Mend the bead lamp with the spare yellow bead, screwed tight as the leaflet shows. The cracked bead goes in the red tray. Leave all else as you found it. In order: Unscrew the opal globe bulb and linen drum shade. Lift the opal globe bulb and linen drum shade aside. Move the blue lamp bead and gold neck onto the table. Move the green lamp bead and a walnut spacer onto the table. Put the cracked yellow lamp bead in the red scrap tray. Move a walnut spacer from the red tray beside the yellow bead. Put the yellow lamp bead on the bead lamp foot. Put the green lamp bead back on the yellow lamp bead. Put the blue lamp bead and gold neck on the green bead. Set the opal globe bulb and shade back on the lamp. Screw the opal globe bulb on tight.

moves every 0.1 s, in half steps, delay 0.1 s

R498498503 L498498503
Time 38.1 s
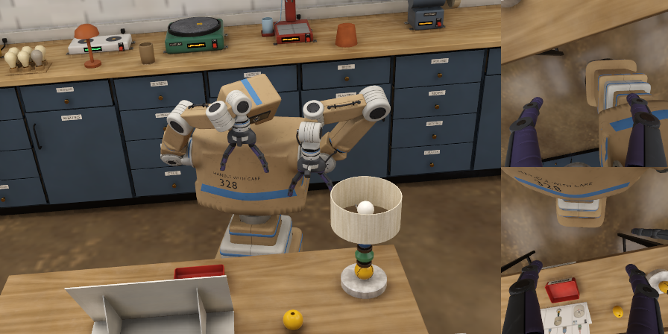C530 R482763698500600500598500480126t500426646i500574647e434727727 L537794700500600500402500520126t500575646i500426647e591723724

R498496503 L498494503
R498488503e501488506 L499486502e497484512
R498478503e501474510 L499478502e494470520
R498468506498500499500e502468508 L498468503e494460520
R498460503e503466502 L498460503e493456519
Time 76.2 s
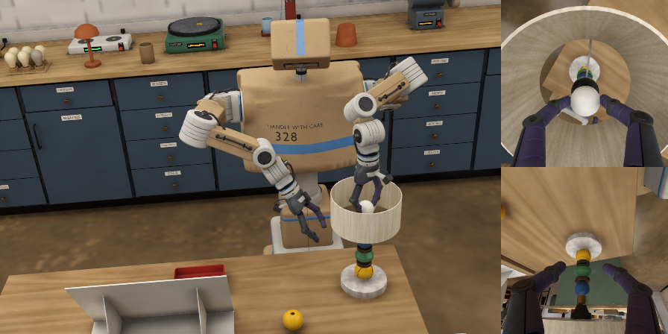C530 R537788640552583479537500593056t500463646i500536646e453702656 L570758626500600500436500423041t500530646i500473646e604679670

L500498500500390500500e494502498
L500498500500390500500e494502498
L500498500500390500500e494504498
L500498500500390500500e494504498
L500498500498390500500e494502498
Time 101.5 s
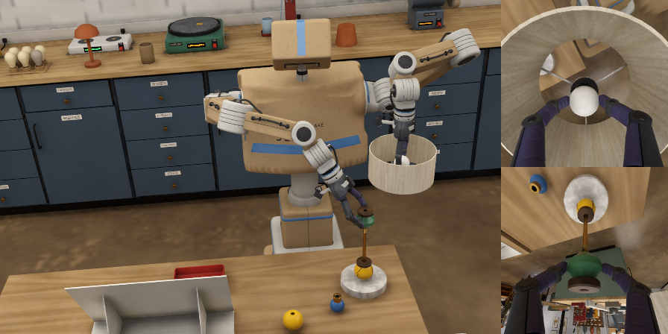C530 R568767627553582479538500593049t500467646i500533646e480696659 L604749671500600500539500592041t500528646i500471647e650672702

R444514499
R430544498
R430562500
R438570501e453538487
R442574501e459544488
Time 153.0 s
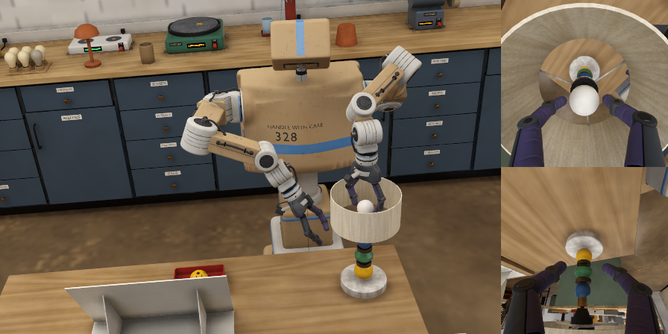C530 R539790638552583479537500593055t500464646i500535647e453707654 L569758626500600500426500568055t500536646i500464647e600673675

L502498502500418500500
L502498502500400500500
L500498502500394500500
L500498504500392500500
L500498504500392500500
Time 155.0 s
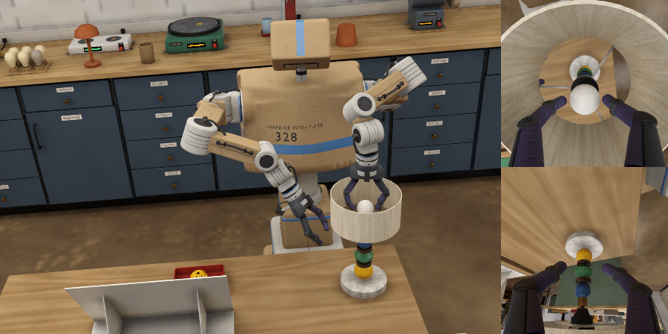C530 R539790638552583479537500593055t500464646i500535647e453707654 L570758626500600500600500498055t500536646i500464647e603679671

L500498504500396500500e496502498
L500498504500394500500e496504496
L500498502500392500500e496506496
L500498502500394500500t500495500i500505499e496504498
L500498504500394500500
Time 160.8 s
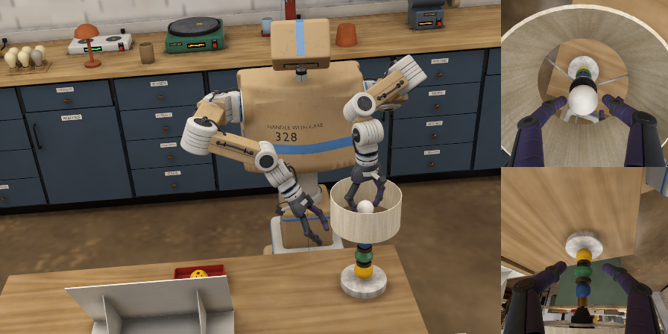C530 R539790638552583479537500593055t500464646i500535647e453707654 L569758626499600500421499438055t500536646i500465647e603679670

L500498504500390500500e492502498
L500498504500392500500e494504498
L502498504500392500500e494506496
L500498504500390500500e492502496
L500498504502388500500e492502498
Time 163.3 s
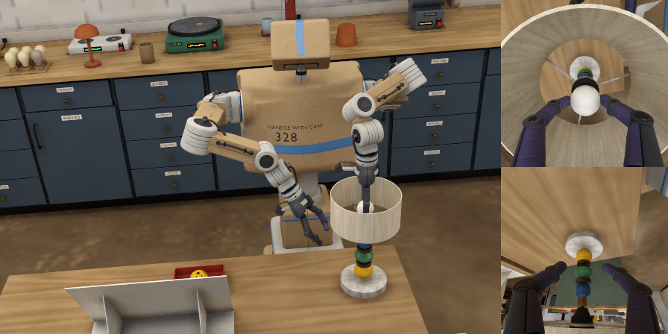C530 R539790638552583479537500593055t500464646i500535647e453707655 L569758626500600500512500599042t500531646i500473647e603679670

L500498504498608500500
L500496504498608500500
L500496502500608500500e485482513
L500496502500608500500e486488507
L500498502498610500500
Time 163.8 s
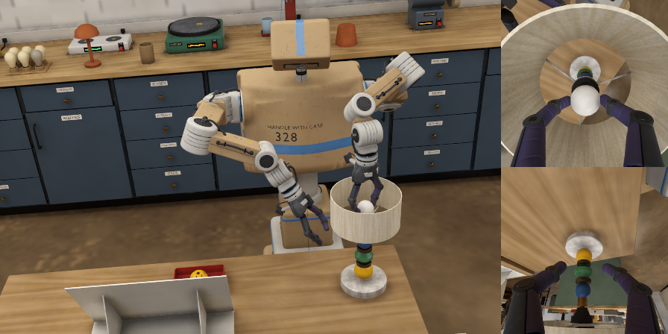C530 R539790638552583479537500593055t500464646i500535647e453707654 L569758626500600500588500548041t500531646i500473646e601675673

L502498500498608500500e498504498
L500496500498610500500e496508494
L500496500500608500500e496506496
L500498500498610500500e496504496
L500498500498612500500e496504496
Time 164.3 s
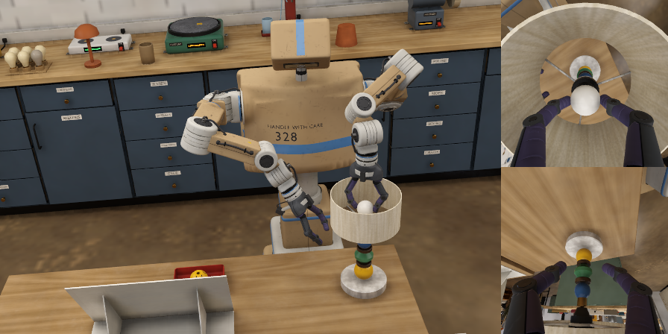C530 R539790638552583479537500593055t500464646i500535647e453707654 L570758626500600501586501449041t500530646i500473646e601675674

L500496500498608500500e496504496
L498498500498610500500
L498498500498608500500e494502498
L498498502498610500500e496506494
L498498500498610500500e496508494
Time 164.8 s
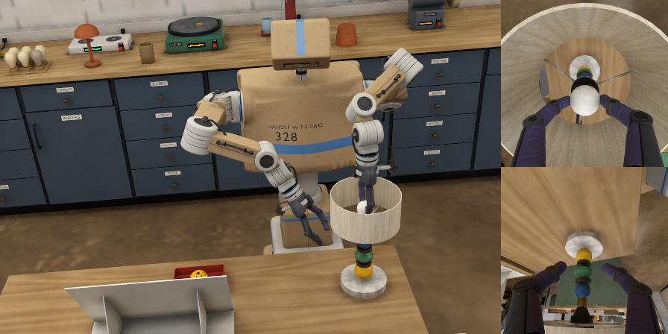C530 R540790638552583479537500593055t500464646i500535647e453707654 L570759626500600500498500400041t500530646i500473647e601674674

L496496500498608500500e494506496
L496496502498612500500e494502498
L496498502498610500500e494500498
L496498502498608500500e496504496
L496496502500608500500e498508494
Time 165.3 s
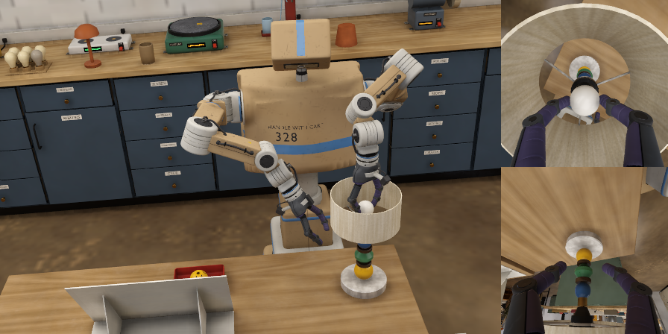C530 R540790638552583479537500593055t500464646i500535647e453707654 L570759626500600500412500452041t500530646i500472647e601674674

L496496502500608500500
L496498504500608500500t500488497i500520494e496502498
L496498504498610500500t500496499i500507499
L498498504500602502500t500501500i500499500e494498502
L498496504500566500500t500503500i500497500
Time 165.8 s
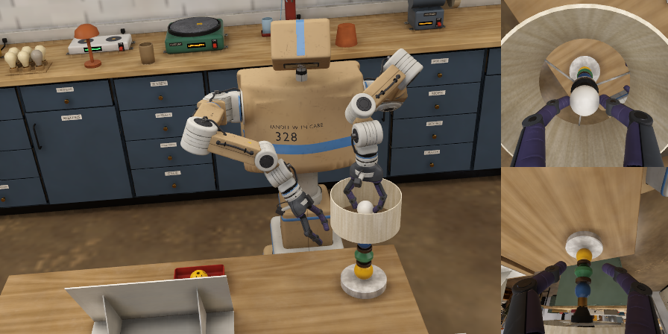C530 R540790638552583479537500593055t500464646i500535647e453707654 L570759626500600500420500560042t500530646i500471647e600673675

L498498502500520500500t500505500i500496500
Lt500506500i500494499
Lt500503500
Li500497500
hold
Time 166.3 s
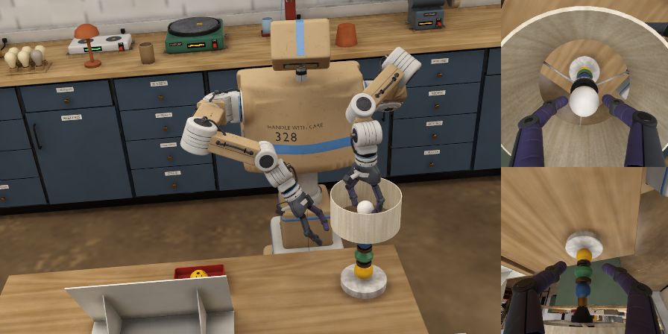C530 R539790638552583479537500593055t500464646i500535647e453707654 L569759626500600500432500573054t500536646i500465646e600673675

L500496504500476500500i500501500
L500496504500432500500i500501500
L502498504500400500500
L502498502500392500500
L500498502500390500500
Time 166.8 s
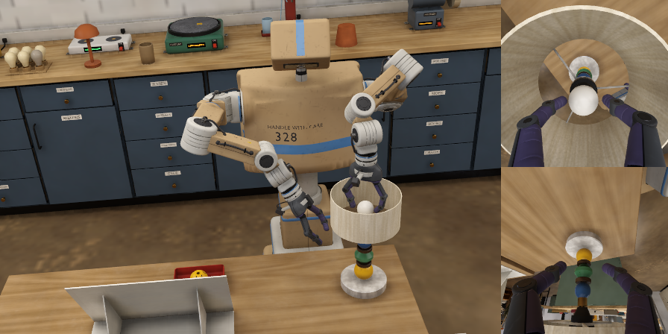C530 R539790638552583479537500593055t500464646i500535647e453707654 L569758626500600500403500526054t500536646i500465647e602676673

L500500504500392500500
L500498504500392500500
L500498504500392500500e498512492
L500498504500390500500e494504496
L500498504500390500500e492502498
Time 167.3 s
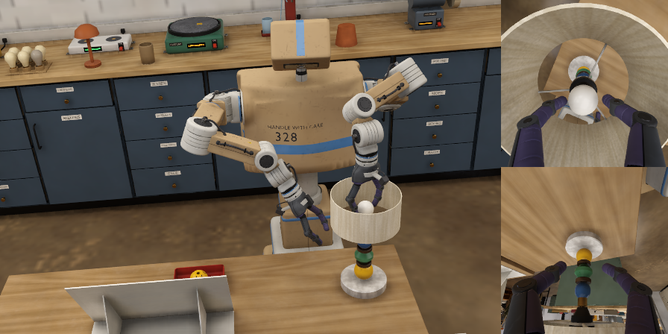C530 R539790638552583479537500593055t500464646i500535647e453707654 L569759626500600500421500438054t500536646i500465647e603679670

L500498504500390500500e494502498
L500498504500390500500e494504496
L500498502500390502500e494504496
L500498502500390502500e494502498
L500496504502390500500e494502500
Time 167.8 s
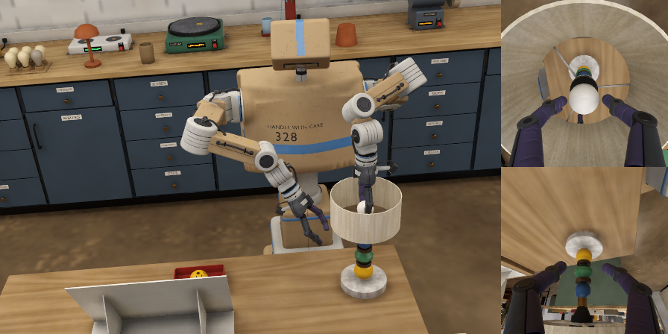C530 R539790638552583479537500593055t500464646i500535647e453707654 L569759626500600500514500401054t500536646i500465647e603679670

L500498504502390500500e494504498
L500498504500392500500e496504498
L502498504500390500500e496502498
L502498504500392500500e496502498
L500498502500390500500e496504498
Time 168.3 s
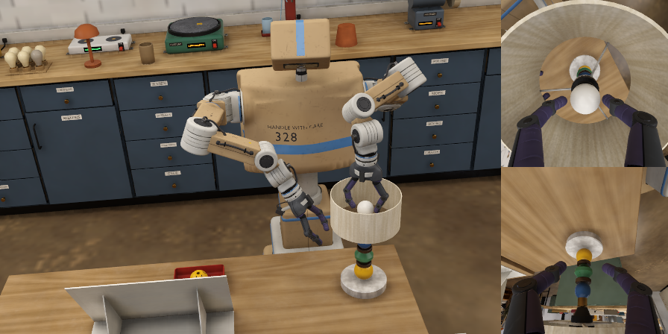C530 R539790638552583479537500593055t500464646i500535647e453707654 L569758626500600500593500463054t500536646i500465647e603679670

L500498502500390502500e496504496
L500498504500390502500e498502498
L500498504500390500500e496504498
L500498504500392500500e494506496
L500498504500390500500t500495500i500505500e496504498
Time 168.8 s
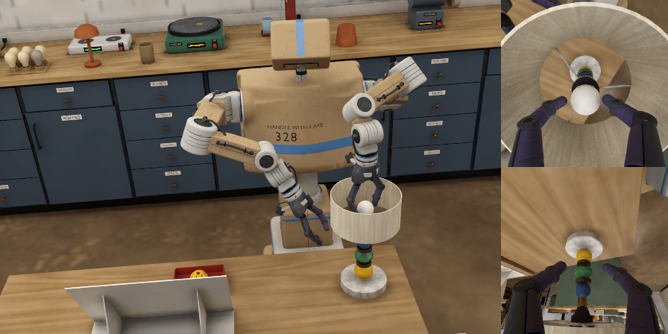C530 R539790638552583479537500593055t500464646i500535647e453707654 L569759626500600500572500569054t500536646i500465647e603679670

L500498504500390502500e496504496
L500498504500414502500i500505500
L502498502500460500500t500495500i500505500
Lt500501500i500505500
Lt500501500i500505500
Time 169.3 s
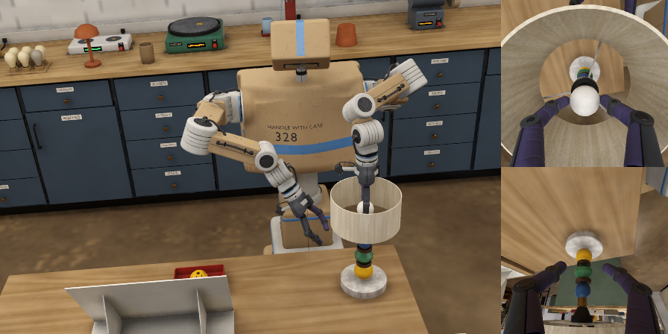C530 R539790638552583479537500593055t500464646i500535647e453707654 L570759626500600500510500600044t500531646i500471647e603680670

Lt500496499i500505499
L500498504t500488497i500513496
Lt500482496i500522493
Lt500482495i500524492
L500498504t500482495i500524492
Li500525492
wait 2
L500498504500546500500
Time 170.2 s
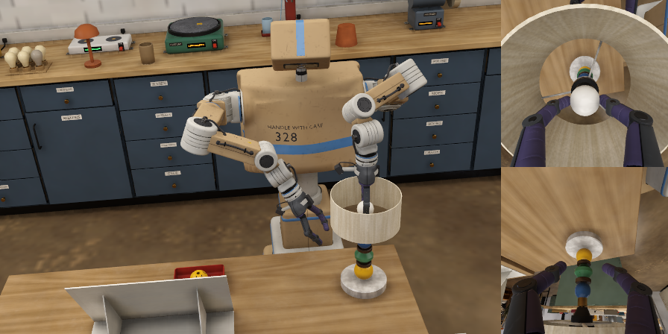C530 R539790638552583479537500593055t500464646i500535647e453707654 L570759626500600500510500599041t500530646i500473646e603680670

L500498504500592500500
L500498504500610500500e489482511
L500498502500612500500
L500498502498608500500
L500498502498610500500
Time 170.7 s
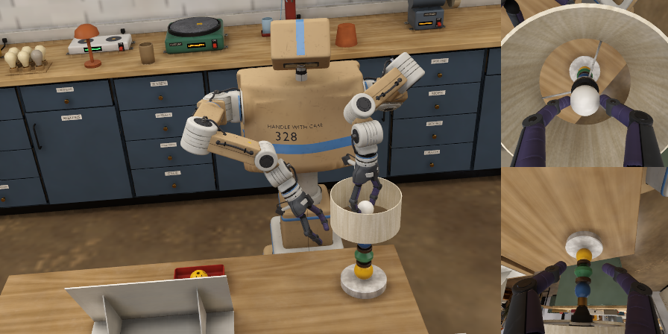C530 R539790638552583479537500593055t500464646i500535647e453707654 L569759626500600500588500547041t500530646i500473646e602675673

L500498502500608500500e492500502
L500498502500608500500e496508496
L500498502500610500500
L500498500498608500500e496502498
L498498500498608500500e498506494
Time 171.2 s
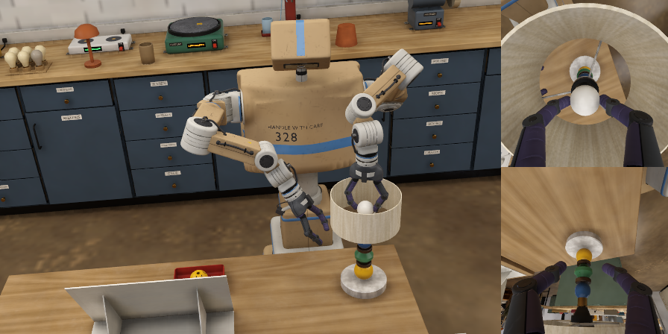C530 R539790638552583479537500593055t500464646i500535647e453707654 L570759626500600500586500449041t500530646i500473646e601675674

L498498500498612500500e498506494
L498498500500610500500
L498498502500610500500e496504496
L498498502498608500500e500508494
L498498502498610500500e498506496
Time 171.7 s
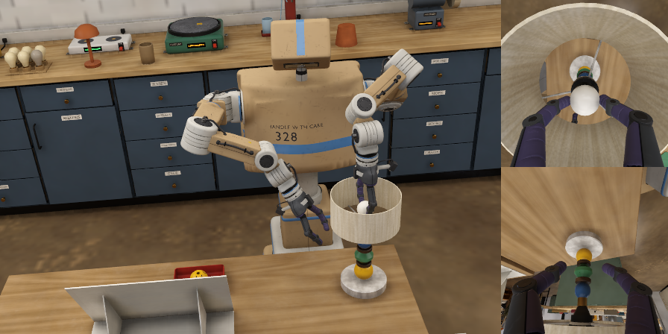C530 R540790638552583479537500593055t500464646i500535647e453707654 L570759626500600501509501400041t500529646i500472647e601675674

L496498502498610500500e496504496
L496498502498610500500
L496498502500608500500e496504496
L496498502500608500500e498510494
L496498502500610500500e500506498
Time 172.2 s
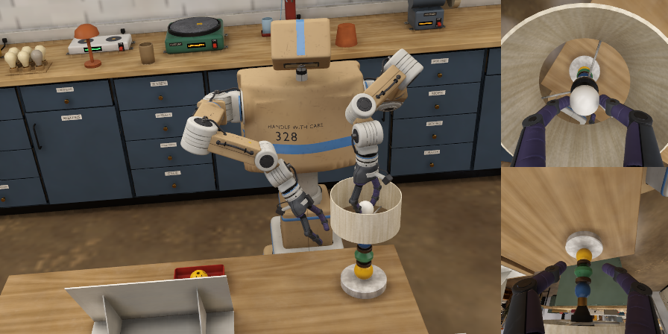C530 R540790638552583479537500593055t500464646i500535647e453707654 L570759626500600500418500443041t500529646i500472647e601674674

L496498504498610500500e498504498
L496498504498610500500
L498498504500608502500t500487497i500519494e498504496
L498498504500610500500t500496499i500507498e500508492
L498498504500602500500t500501500i500499500
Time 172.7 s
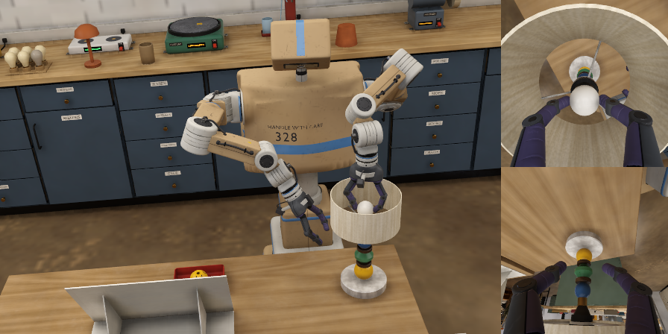C530 R539790638552583479537500593055t500464646i500535647e453707654 L570759626500600500414500551041t500529646i500471647e601674674

L498498504500564500500t500503500i500497500
Lt500505500i500496500
Lt500507500i500494500
Lt500504500
L500498502500500500500i500497500
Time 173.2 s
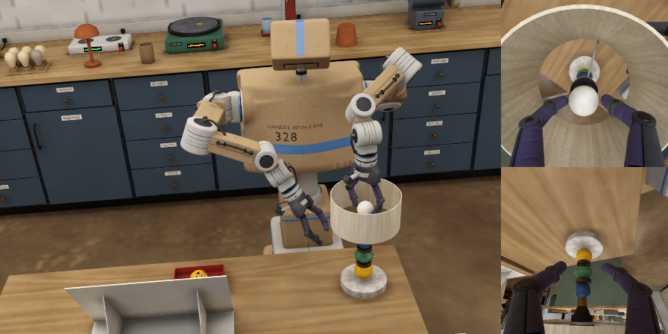C530 R539790638552583479537500593055t500464646i500535647e453707654 L569759626500600500432500573054t500536646i500465647e601674675

Li500499500
L500498504500476500500i500501500
L502498504500432500500
L502498502500400502500
L500498502500392502500
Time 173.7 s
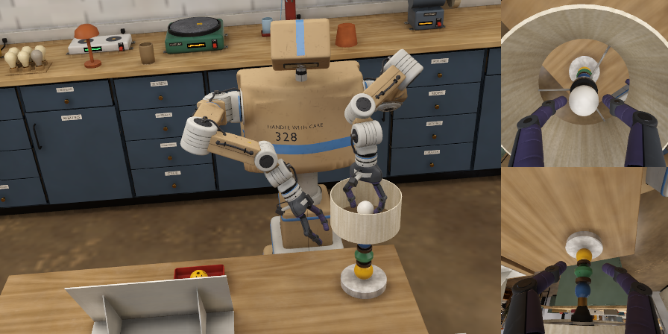C530 R539790638552583479537500593055t500464646i500535647e453707654 L569759626500600500411500546055t500536646i500465647e601675674

L500498504500394500500
L500498504502392500500
L500498504502390500500e495516488
L500498504500392498500e494508494
L500498504500390498500e494506496
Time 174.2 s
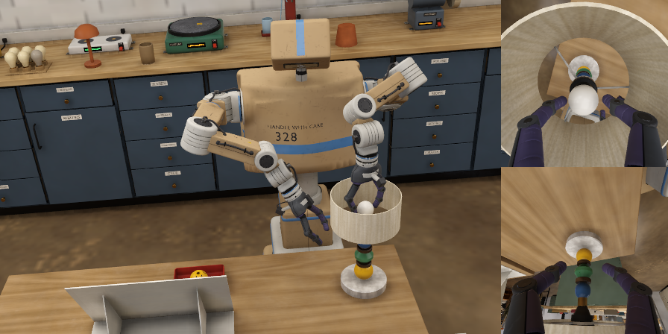C530 R539790638552583479537500593055t500464646i500535647e453707654 L569759626500600500421500439055t500536646i500465647e603679670

L500498504500392500500e496504498
L500498504500392500500e496504498
L500498504500390500500e496504498
L500498502500392500500e494504498
L500498502500394500500e494502500
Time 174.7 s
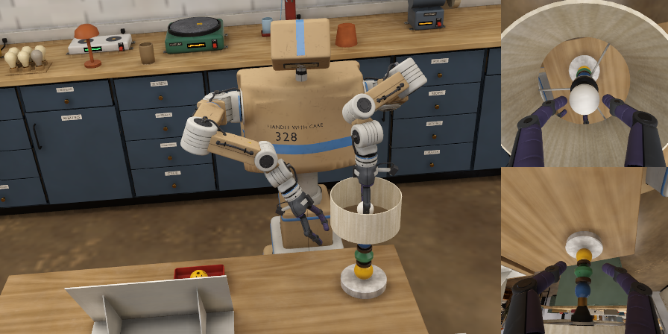C530 R539790638552583479537500593055t500464646i500535647e453707654 L569759626500600500501500400055t500536646i500465647e603680670

L500498504500392502500e496502498
L500498504500392502500e498502498
L500498504500390500500e494502498
L500498504502392500500e492502498
L500498504502392500500t500495500i500505500e494504498
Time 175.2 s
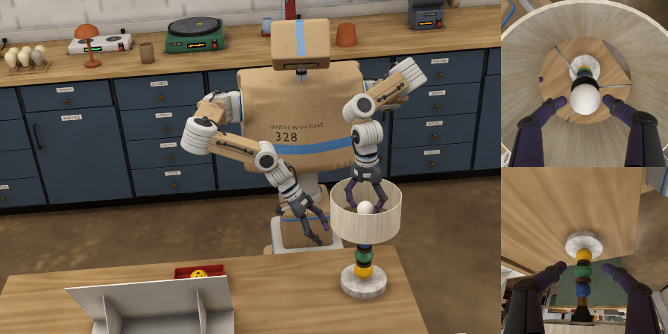C530 R539790638552583479537500593055t500464646i500535647e453707654 L569759626500600500586500450055t500536646i500465647e603679670

L502498502500392500500e496506496
L502498502500418500500i500505500
L500498504500460500500t500495500i500505500
Lt500501500i500505500
Lt500501500i500502500
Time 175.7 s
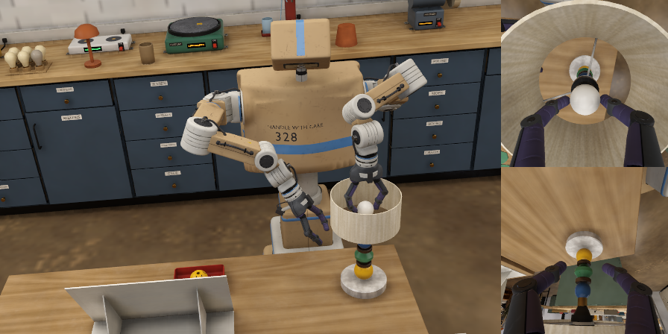C530 R539790638552583479537500593055t500464646i500535647e453707654 L570759626500600500599500517045t500532646i500470647e603680670

Lt500494499i500509498
L500498504500524500500t500486497i500517495
L500498504500564500500t500481495i500524492
L500498504500590500500
L500498502500598500500t500482495i500524492
L500496502498600500500
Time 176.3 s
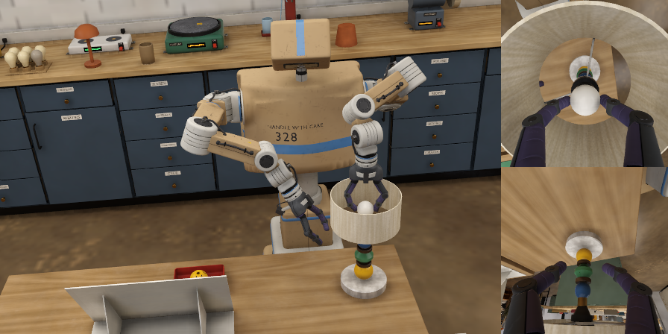C530 R539790638552583479537500593055t500464646i500535647e453707654 L569759626500600500597500476042t500530646i500472646e603678671

L500496502498600500500e491482513
L500498502500598500500i500525492
L500498502500598500500e494500500
L500496502498600500500
L498496502498600500500e498504498
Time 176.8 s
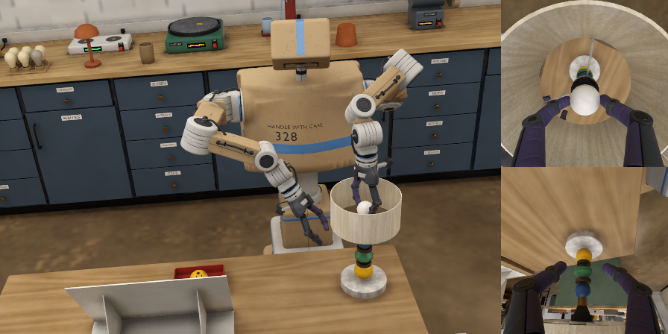C530 R539790638552583479537500593055t500464646i500535647e453707654 L570759626500600500537500407041t500530646i500472646e601675673

L498498502500600500500e498510494
L498498502500600500500e498506496
L498498502498600500500e496502498
L498498502498598500500e498504496
L498496502500600500500e498508494
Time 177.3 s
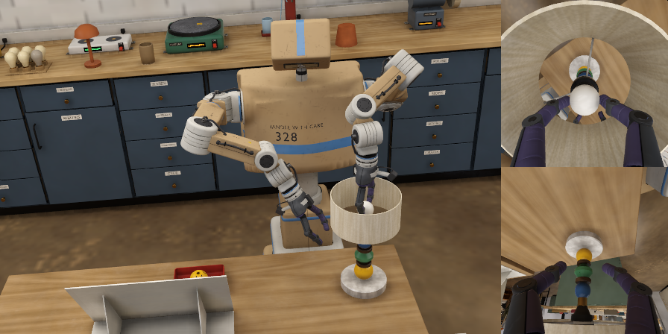C530 R540790638552583479537500593055t500464646i500535647e453707654 L570759626500600500445500416041t500529646i500472647e601675674

L498498502500602500500
L498498502498592500500e496500500
L498496502498580500500e500506496
L498498502500568502500
L498500502500550502500
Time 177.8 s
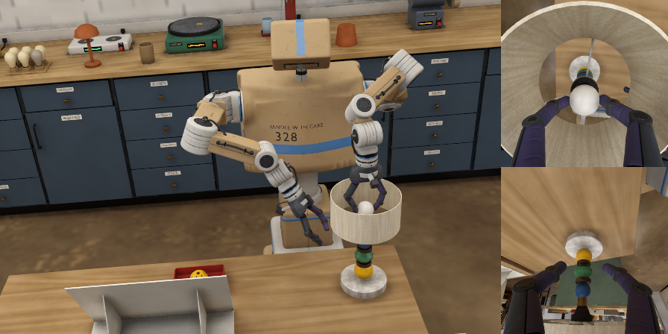C530 R539790638552583479537500593055t500464646i500535647e453707654 L570759626500600500400500490041t500529646i500472647e601675674

L498500502500532500500
hold
hold
hold
L498500502500512502500e504510492
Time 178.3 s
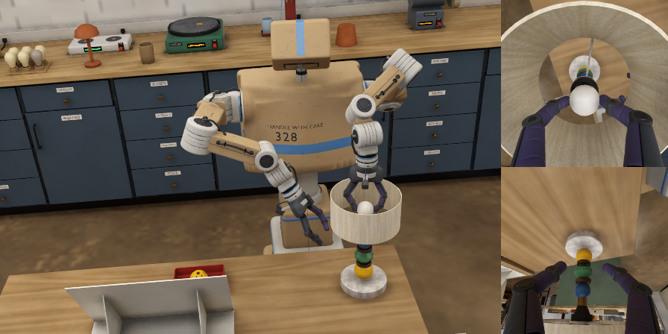C530 R539790638552583479537500593055t500464646i500535647e453707654 L570759626500600500401500516041t500529646i500472647e600674674

L498500502500526500500
L498500502498530500500e500508494
L498500502498526500500
L498500502500516502500
hold
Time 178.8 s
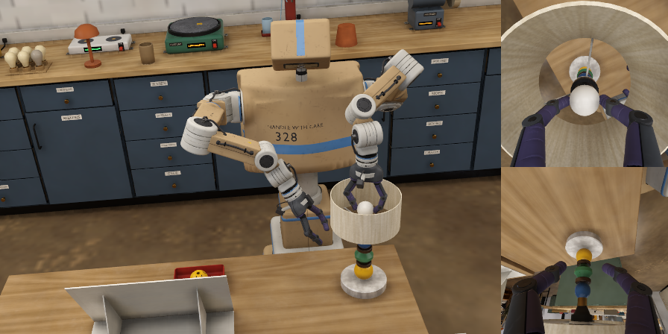C530 R539790638552583479537500593055t500464646i500535647e453707654 L570759626500600500407500536041t500529646i500472647e601675674

hold
L498500502500514500500
L498500502500526500500
L498500502500530500500
L498500502500528500500
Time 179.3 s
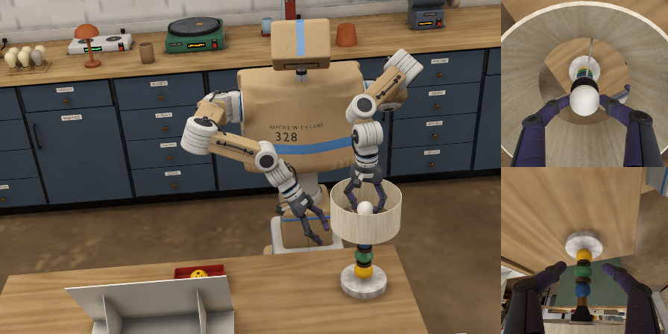C530 R539790638552583479537500593055t500464646i500535647e453707654 L570759626500600500413500549041t500529646i500472647e601674674

L498500502500518500500
hold
hold
L500498502
hold
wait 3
